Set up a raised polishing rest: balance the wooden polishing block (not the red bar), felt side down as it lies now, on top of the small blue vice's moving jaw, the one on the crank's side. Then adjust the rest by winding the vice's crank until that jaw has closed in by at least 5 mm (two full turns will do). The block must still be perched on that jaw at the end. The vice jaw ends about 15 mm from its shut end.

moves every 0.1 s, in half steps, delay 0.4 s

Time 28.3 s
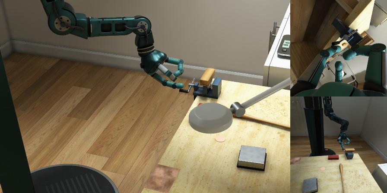C532 R514711612572557460559419491010t500499653i517510613m483510613e419648618

R480500507
hold
hold
R501500502
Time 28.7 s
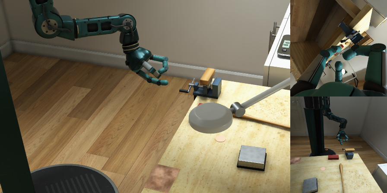C532 R501710617572556460558419491010t500500653i517510613m483510613e409649616

Rt500499500
Rt500489503i502501509m497502509
Rt500463508i515509529m484509529
Rt500438505i539522539m461522539
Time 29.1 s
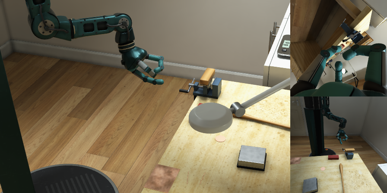C532 R500710618572556460558419491010t500500653i517510613m483510613e409649616

Rt500434497i547527528m454527528
Rt500456493i539523510m461523510
Rt500476493i521512500m479512500
Ri509505498
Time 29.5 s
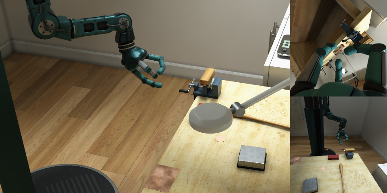C532 R500710618572556460558419491040t500475660i525515634m474515634e409649616

hold
hold
hold
hold
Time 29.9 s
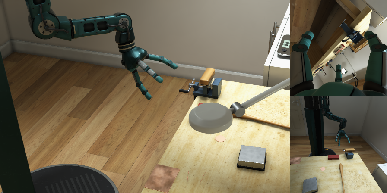C532 R500710618572556460558419491148t500418654i572541653m428541653e409649616

hold
hold
hold
hold
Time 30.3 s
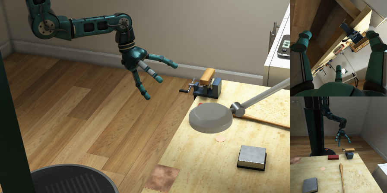C532 R500710618572556460558419491148t500415653i573542652m427542653e409649616

hold
hold
hold
hold
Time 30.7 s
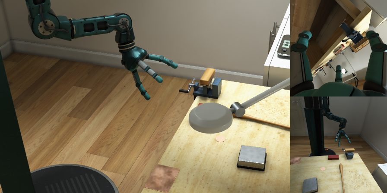C532 R500710618572556460558419491148t500415653i573542652m427542653e409649616

hold
hold
hold
hold
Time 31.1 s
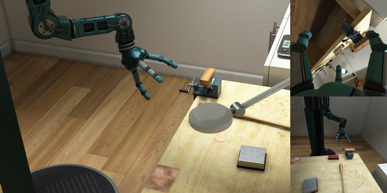C532 R500710618572556460558419491148t500415653i573542652m427542653e409649616

done
